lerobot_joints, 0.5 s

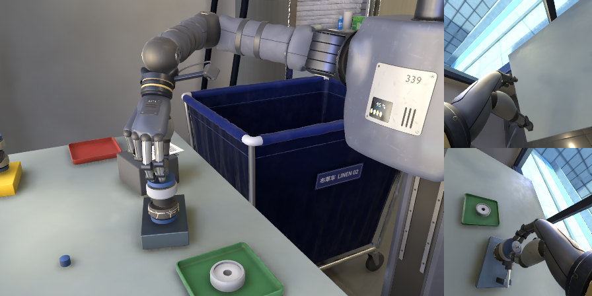R joints 105 59 -104 109 98 -50 -3, 525 -192 144, 0 -1 -100, 64 77 -1, 27, tips 15 26 125, 24 68 125, 7 68 125, -10 41 61, -21 39 56. L joints 41 64 -5 122 67 -103 31, 466 363 229, 0 0 -100, -100 0 0, 96, tips 15 12 123, 21 -106 124, 4 -106 125, -13 -107 122, -28 -104 102. Torso joints 633. Base. Camera 764 430 465, -48 -79 -39, -85 52 -1
{"right_j1.pos": 104.7, "right_j2.pos": 59.3, "right_j3.pos": -103.7, "right_j4.pos": 108.7, "right_j5.pos": 98.3, "right_j6.pos": -50.1, "right_j7.pos": -2.7, "right_grip.pos": 28, "right_thumb_x.pos": 15.4, "right_thumb_y.pos": 25.6, "right_thumb_z.pos": 124.6, "right_index_x.pos": 23.5, "right_index_y.pos": 67.7, "right_index_z.pos": 125.3, "right_middle_x.pos": 6.5, "right_middle_y.pos": 67.7, "right_middle_z.pos": 125.1, "right_ring_x.pos": -9.7, "right_ring_y.pos": 41.1, "right_ring_z.pos": 60.8, "right_little_x.pos": -21.2, "right_little_y.pos": 39.1, "right_little_z.pos": 55.6, "left_j1.pos": 40.9, "left_j2.pos": 63.6, "left_j3.pos": -5.5, "left_j4.pos": 121.7, "left_j5.pos": 66.7, "left_j6.pos": -102.7, "left_j7.pos": 31.3, "left_grip.pos": 100, "left_thumb_x.pos": 15.0, "left_thumb_y.pos": 12.0, "left_thumb_z.pos": 123.1, "left_index_x.pos": 21.1, "left_index_y.pos": -105.7, "left_index_z.pos": 124.2, "left_middle_x.pos": 4.0, "left_middle_y.pos": -106.2, "left_middle_z.pos": 125.3, "left_ring_x.pos": -12.6, "left_ring_y.pos": -106.9, "left_ring_z.pos": 121.5, "left_little_x.pos": -28.2, "left_little_y.pos": -104.4, "left_little_z.pos": 102.2, "t1.pos": 632.8, "forward.pos": 0.0, "left.pos": 0.0, "turn_left.pos": 0.0}

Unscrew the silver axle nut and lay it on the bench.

{"right_j1.pos": 111.7, "right_j2.pos": 52.9, "right_j3.pos": -110.6, "right_j4.pos": 120.4, "right_j5.pos": 64.2, "right_j6.pos": -66.5, "right_j7.pos": 72.2, "right_grip.pos": 28, "right_thumb_x.pos": 15.2, "right_thumb_y.pos": 26.0, "right_thumb_z.pos": 124.6, "right_index_x.pos": 23.5, "right_index_y.pos": 67.6, "right_index_z.pos": 125.3, "right_middle_x.pos": 6.5, "right_middle_y.pos": 67.8, "right_middle_z.pos": 125.1, "right_ring_x.pos": -9.6, "right_ring_y.pos": 40.8, "right_ring_z.pos": 64.7, "right_little_x.pos": -21.3, "right_little_y.pos": 39.2, "right_little_z.pos": 58.2, "left_j1.pos": 41.0, "left_j2.pos": 63.6, "left_j3.pos": -5.5, "left_j4.pos": 121.6, "left_j5.pos": 66.7, "left_j6.pos": -102.7, "left_j7.pos": 31.2, "left_grip.pos": 100, "left_thumb_x.pos": 15.0, "left_thumb_y.pos": 12.0, "left_thumb_z.pos": 123.1, "left_index_x.pos": 21.1, "left_index_y.pos": -105.7, "left_index_z.pos": 124.2, "left_middle_x.pos": 4.0, "left_middle_y.pos": -106.2, "left_middle_z.pos": 125.3, "left_ring_x.pos": -12.6, "left_ring_y.pos": -106.9, "left_ring_z.pos": 121.5, "left_little_x.pos": -28.2, "left_little_y.pos": -104.4, "left_little_z.pos": 102.2, "t1.pos": 632.4, "forward.pos": 0.0, "left.pos": 0.0, "turn_left.pos": 0.0}
